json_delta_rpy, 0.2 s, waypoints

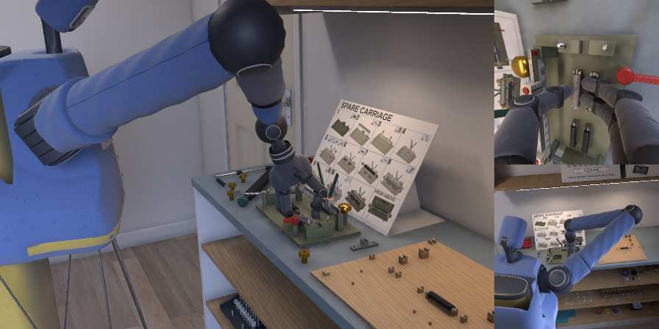R 653 -189 41, 35 8 -93, -92 -18 -36, 13, tips 0 -19 177, 15 17 178, -15 17 179. Base. Camera 323 -1454 597, 13 94 -30, 99 -15 -5

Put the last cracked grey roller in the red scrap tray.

{"arm": {"position": {"x": 0.5, "y": 0.1, "z": -3.2}, "rotation": {"roll": 0.1, "pitch": 0.0, "yaw": 0.0}, "thumb": {"thumb_x": 0.0, "thumb_y": -0.7, "thumb_z": 0.0}, "index": {"index_x": 0.0, "index_y": -0.6, "index_z": -0.1}, "middle": {"middle_x": 0.0, "middle_y": -0.6, "middle_z": -0.1}}}
